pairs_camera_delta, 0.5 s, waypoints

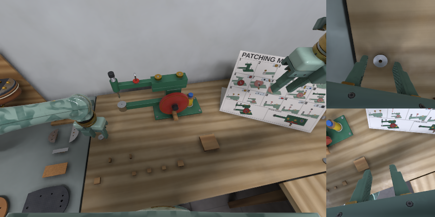R 341 -60 400, 0 44 90, 100 0 0, 35. L -288 122 641, 1 62 79, 100 6 -6, 48. Base. Head 0 52. Camera 603, 0 -61 -79

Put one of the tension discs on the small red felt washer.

R: position x=+0 y=+0 z=+0 | L: position x=-1 y=+7 z=+10 rotation rx=+0.1 ry=-0.1 rz=+0.0 | base forward=+0 left=+0 turn_left=+0.0
